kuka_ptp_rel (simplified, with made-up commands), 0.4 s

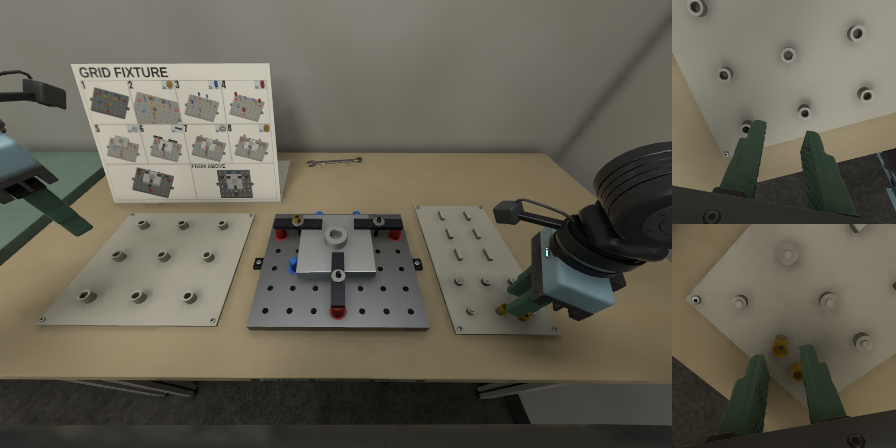R joints 143 69 -105 137 100 -88 7, 360 -282 50, -1 0 -100, 86 -50 -1, 26. L joints 138 71 -82 114 105 -109 16, 425 365 159, 0 0 -100, -51 -86 0, 29. Torso joints 342. Base. Head 0 48. Camera 214 0 385, 67 0 -74, 0 -100 0

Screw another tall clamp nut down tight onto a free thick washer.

R: PTP_REL {A1 -2.84, A2 -0.35, A3 -1.22, A4 0.84, A5 -3.56, A6 2.15, A7 1.16}
R: GRIP(20.9)
